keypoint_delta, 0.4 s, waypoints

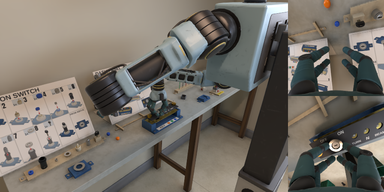R 77 550 931, 2 100 -6, 94 0 34, 28, tips 18 -22 131, 19 22 131, -19 9 127, -19 -9 127. L -179 503 862, -26 84 48, -88 0 -48, 31, tips 18 24 131, 19 -24 131, -19 -24 131, -19 24 131. Base. Camera 1454, 0 44 90, 100 -1 0

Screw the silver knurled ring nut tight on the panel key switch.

R500498499485500499512500501t500493500i500507499m500513502r500487502 L500500500496500497504500502t500500500i500500500m500500500r500500500 B500500500
